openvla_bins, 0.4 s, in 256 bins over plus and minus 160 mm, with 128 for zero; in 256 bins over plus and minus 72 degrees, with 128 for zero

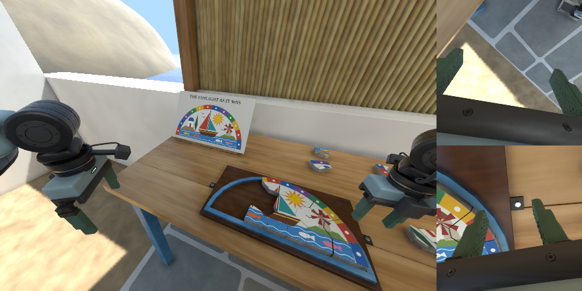R 389 184 366, 0 83 55, 96 16 -23, 56. L -278 141 352, 0 84 55, 16 54 -83, 110. Base. Camera 423, 0 -84 -55

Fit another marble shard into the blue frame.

215 132 121 128 173 157 130 128 128 128 128 128 128 255 128 128 128
